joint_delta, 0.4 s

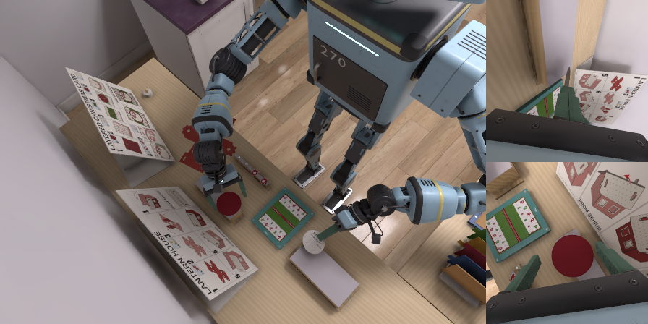R joints 65 15 -62 64 -112 67 -33, 569 -36 891, 15 44 -89, 95 -32 0, 98. L joints 15 57 -38 121 8 -39 -41, 445 260 902, 79 -26 -55, 53 -17 83, 0. Torso joints 514. Camera 705 331 1974, -22 -36 -91, -73 68 -10

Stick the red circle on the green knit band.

R497497499488500493492500 L501500499499501499499500
